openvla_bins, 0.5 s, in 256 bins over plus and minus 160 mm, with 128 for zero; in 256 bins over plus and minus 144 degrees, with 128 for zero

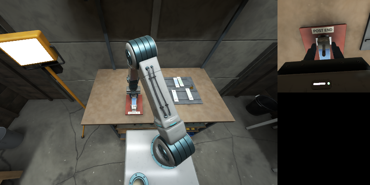R -42 37 885, 0 59 81, 100 -2 2, 45. Base. Camera 795, 0 -59 -81

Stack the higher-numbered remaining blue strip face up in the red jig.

147 87 104 128 128 128 104 128 128 128
